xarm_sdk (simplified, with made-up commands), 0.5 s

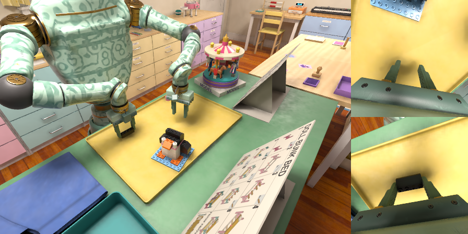R 369 -91 32, -1 1 -100, 5 100 1, 63. L 493 126 72, 0 -1 -100, -96 -28 1, 47. Base. Camera 963 -385 598, -55 56 -62, 72 69 -1
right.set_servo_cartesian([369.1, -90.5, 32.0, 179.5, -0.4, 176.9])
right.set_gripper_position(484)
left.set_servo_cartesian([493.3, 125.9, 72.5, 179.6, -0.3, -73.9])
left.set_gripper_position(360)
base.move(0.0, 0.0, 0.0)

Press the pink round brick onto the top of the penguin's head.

right.set_servo_cartesian([438.0, -80.3, 95.5, 179.3, -0.4, 207.6])
right.set_gripper_position(407)
left.set_servo_cartesian([427.1, 165.2, 72.1, 179.3, 0.1, -39.3])
left.set_gripper_position(299)
base.move(0.1, 0.1, 0.0)
